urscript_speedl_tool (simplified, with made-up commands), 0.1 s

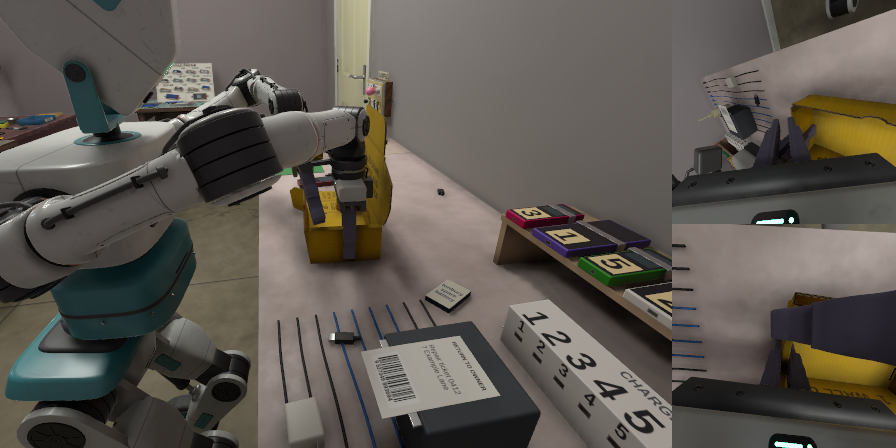R 23 379 617, 1 100 0, -9 0 100, 10. L -39 297 612, 27 73 -63, -7 67 74, 15. Camera 405, -1 46 89, 100 1 0

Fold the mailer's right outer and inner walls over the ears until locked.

right: speedl(in_tool([0.000, 0.000, 0.000, 0.00, 0.00, 0.00]), a=5)
right: rq_move(239)
left: speedl(in_tool([0.000, 0.000, 0.000, 0.00, 0.00, 0.00]), a=5)
left: rq_move(225)
